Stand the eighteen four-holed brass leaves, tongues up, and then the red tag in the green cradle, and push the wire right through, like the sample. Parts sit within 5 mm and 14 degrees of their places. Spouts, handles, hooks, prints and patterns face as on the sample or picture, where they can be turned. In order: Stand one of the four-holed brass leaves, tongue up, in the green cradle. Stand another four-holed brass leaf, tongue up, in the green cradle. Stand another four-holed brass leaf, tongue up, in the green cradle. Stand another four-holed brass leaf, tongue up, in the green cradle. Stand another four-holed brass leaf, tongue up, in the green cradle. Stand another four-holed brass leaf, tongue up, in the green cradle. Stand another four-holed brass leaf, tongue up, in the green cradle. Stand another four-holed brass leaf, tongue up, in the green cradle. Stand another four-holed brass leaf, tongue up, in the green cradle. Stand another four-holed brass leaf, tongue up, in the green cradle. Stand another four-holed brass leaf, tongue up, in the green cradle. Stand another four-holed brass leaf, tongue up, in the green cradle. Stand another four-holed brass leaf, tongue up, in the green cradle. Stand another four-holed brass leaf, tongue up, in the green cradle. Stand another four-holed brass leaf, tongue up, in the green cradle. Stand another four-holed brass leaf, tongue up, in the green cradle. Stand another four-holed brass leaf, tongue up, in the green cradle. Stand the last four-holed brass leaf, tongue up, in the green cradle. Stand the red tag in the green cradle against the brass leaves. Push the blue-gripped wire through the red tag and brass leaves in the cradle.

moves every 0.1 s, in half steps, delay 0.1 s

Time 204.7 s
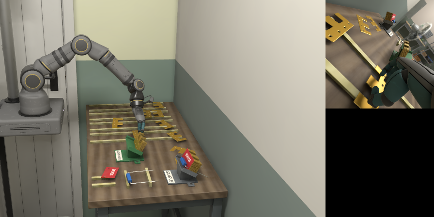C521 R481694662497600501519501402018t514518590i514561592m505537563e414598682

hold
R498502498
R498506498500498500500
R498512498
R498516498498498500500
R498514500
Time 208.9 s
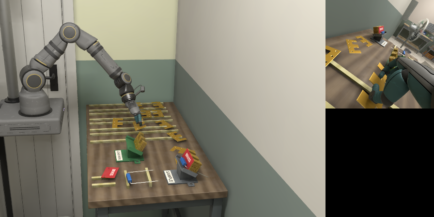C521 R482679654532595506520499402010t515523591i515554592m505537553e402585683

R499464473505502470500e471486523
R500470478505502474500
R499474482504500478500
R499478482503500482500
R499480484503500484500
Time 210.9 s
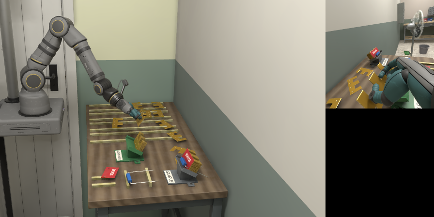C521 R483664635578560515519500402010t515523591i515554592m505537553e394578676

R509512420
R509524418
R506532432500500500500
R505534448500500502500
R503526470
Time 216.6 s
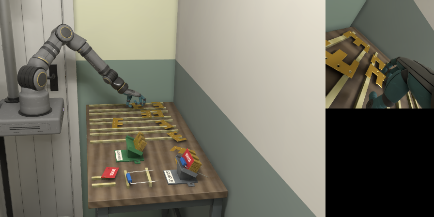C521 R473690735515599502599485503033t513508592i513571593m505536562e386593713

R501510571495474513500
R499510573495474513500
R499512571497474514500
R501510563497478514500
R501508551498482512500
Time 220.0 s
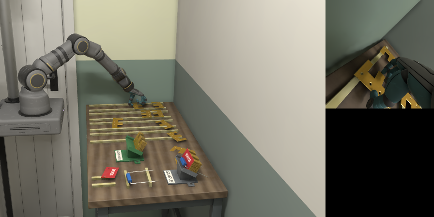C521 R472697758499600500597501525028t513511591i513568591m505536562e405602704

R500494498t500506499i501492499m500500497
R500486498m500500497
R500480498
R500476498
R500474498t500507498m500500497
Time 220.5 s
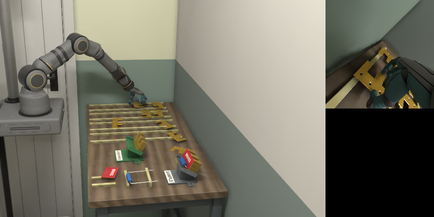C521 R473695758499600500597501525028t513512591i513568592m505536557e405601704

R500474498
R500480498
R500486498m500501498
hold
hold
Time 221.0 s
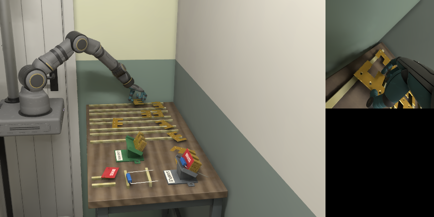C521 R472691758499600500597501525028t513512591i513569592m505537554e404598702

hold
R501498494
R504496489
R510490469
R516486448500502500500e495478481
R523484417502502498500
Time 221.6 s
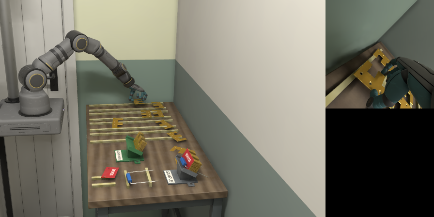C521 R473690755499600500597501525028t514512591i513569592m505538553e404597701

R529484396504502499500
R531488376504502499500
R531492363
R526494358504502501500
R522496358504502501500
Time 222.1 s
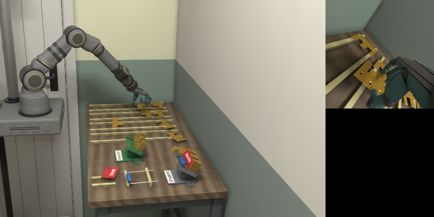C521 R480687731500600502597500523028t514512591i513569592m505538553e404590691

R516498357504502499500
R510498357504502499500
R506498359504502499500
R502500358
R497502361504502501500
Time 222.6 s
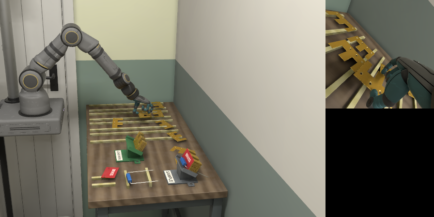C521 R483687699501600506598498522028t514512591i513569592m505538553e405585674

R494506367504504499500e493502393
R489516370e490510401
R488524378504502499500e492516413
R487526396e491518425
R488522421504502501500e494516444
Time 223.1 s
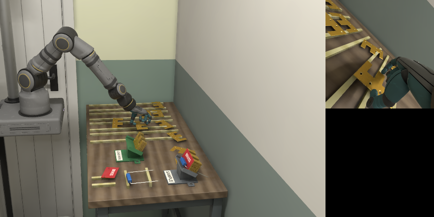C521 R481690671502600509598497520028t514512591i513569592m505538553e403586652

R493516450e496512467
R495510473
R498504487
hold
hold
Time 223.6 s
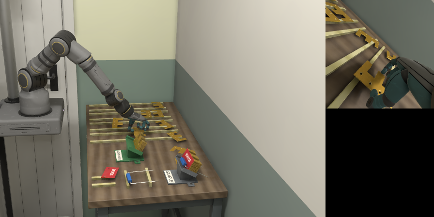C521 R479693662501599510598497519028t514512591i513569592m505538553e402588644

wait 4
R502500502
Rt498506499
hold
hold
R500502500
R500506500
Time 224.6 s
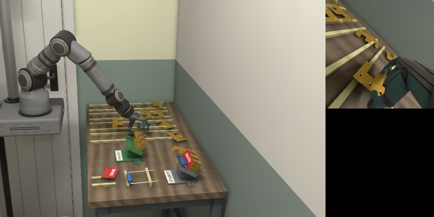C521 R480693662501599510598497519028t512512591i513568592m505538553e402589644

R500512500t501507498
R500516500
R500516500500502502500
R500514500
R500510498
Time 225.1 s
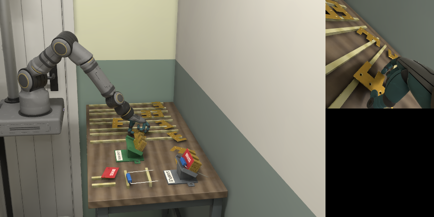C521 R480696662501599510598497519028t513512591i513569592m505538553e404590646

R502506500t500504499i501494498
Rt500501500i500498500
Rt500499500i500500501
Rt499499500i500501502
Rt499498501i500503503
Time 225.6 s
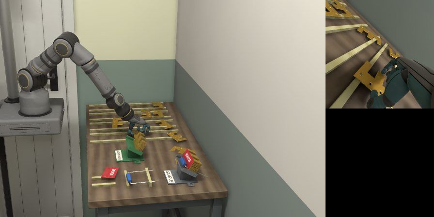C521 R480697662500600510598498519029t513511591i513569593m505538553e405590646

Rt500497501i500503503
hold
Rt500498501m500500501
Rt500498502i500499499m500499505
Ri500499498m500499506
Rm500499506
Ri500501499m500500504
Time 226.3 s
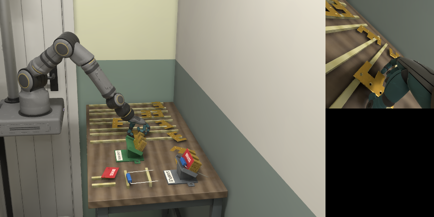C521 R480697662500600510598498519034t512507593i513571594m505536558e405590646

Rm500500503
hold
Rt501501498i500497497
R500496498t501507497i500492498m500500501
R500490498t501509498i500495499
R500482498t500502500i500498499m500501500
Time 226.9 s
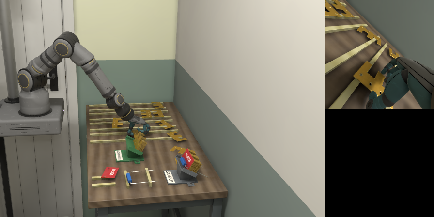C521 R480697662500600510598498519028t513510592i513567592m505536562e405590646

R502476498500502500500t500505498i501495498m500500498
R511470498500512500500t500504498i501494498m500500497e489486506
R520468493500524502500t501504499i501496500m500500501e490486510
R533466488500542502500i500498501e494494501
R544466482498558502500e502500502
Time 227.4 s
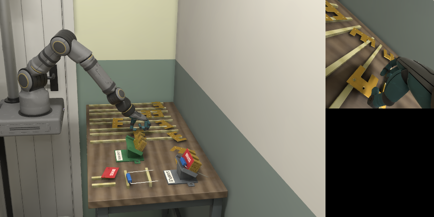C521 R482691661501600510600498510019t513517590i514561590m505536561e403588646

R547474476495574503500t500499500
R541484477495584505500t500502499i501496499m500500498
R528494483495590505500t499500500i500499500m500499500
R513498486495592505500t500501500i500501500m500500501
R497500495495592507500m500500501
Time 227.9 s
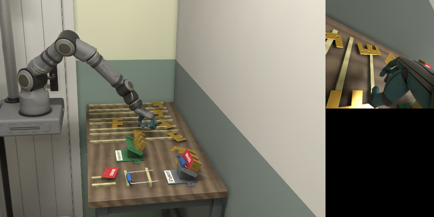C521 R490687657502600506588501452017t514518590i514559591m505536562e406589649

R483504503495592507500
R471516515494588509500
R463528524494582509500
R462534528495568507500
R467530526497552506500
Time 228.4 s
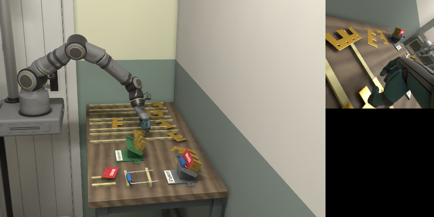C521 R485690659499600502539502408017t514518590i514560591m505536563e413595658

R476520518497534504500
R486512510500520502500
hold
hold
hold
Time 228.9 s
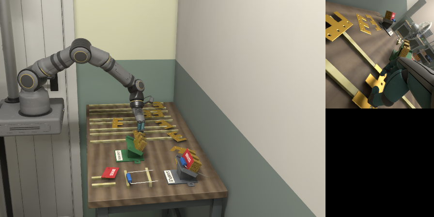C521 R481694662497600501518501402017t514518590i514560591m505536563e417600662

R502502500
R504506501498498500500
R504512501
R502514500
R500514500498500502500
R500510500
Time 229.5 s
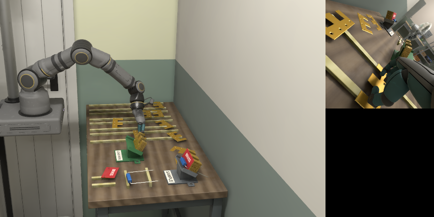C521 R482696662497600500519501402017t514518590i514560591m505536563e418601663

hold
R500504498
hold
Rt500505500i500496500
hold
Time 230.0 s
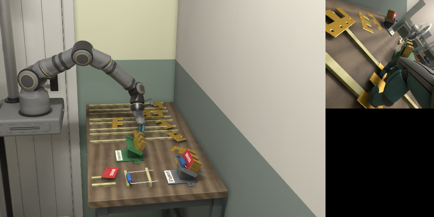C521 R482697662497600499519500402017t514519590i514560591m505536563e418603663

R500498500t501504500i501496500
Ri501496500
Rt500501500i500496500
Rt500502500i500496500
Rt500499500i499500500
Rt500501499i500498499m500500499
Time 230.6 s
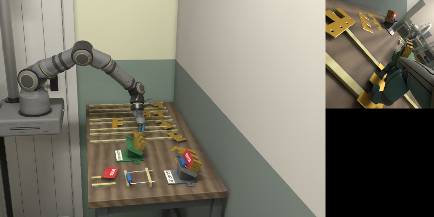C521 R482697662497600499519500402010t514523590i515554592m505536562e418602663

Rt500504498i501496498m500500497
Rt500506498i501493498
R500498500m500500497
R500494500t501506498m500500497
R500488500i501493497
R500480498m500500497
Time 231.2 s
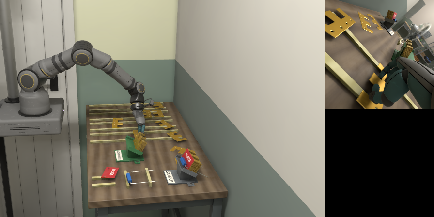C521 R482697662497600499519500402009t514523591i515554592m505537558e418602663

R500476498
R500474500
R500476500m500500498
R500480500
hold
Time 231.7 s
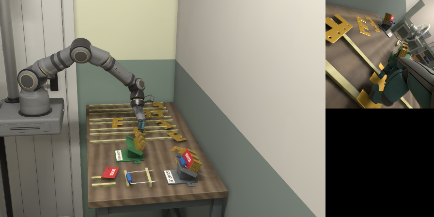C521 R482692662497600499519500402009t515523591i515554592m505537555e417600663

Rm500501498
hold
R500498498
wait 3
R500496498500500498500
R499494496501500494500
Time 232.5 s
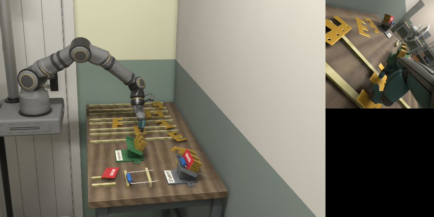C521 R482691662497600499519500402010t515523591i515554592m505538552e416599663

R498484489503500486500
R497474481504500476500
R499456471507500465500
R497446463508500455500
R495440458509500451500
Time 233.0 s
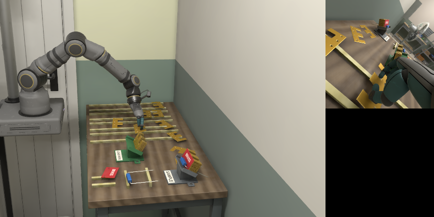C521 R482685658513599502519499402010t515523591i515554592m505538552e412593661

R496438457509498449500
R497440459509498453500
R497444459510500457500
R497448461509500461500
R497452461507500463500
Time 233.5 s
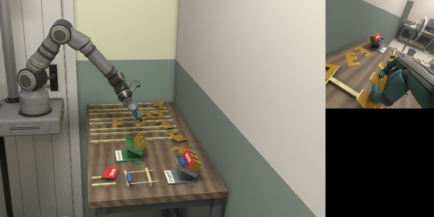C521 R483672650548587509520499402010t515523591i515554592m505538552e398580660

R499460463506500467500
R500470465506500469500
R501478464505500470500
R501484462505500472500
R502490458505500474500
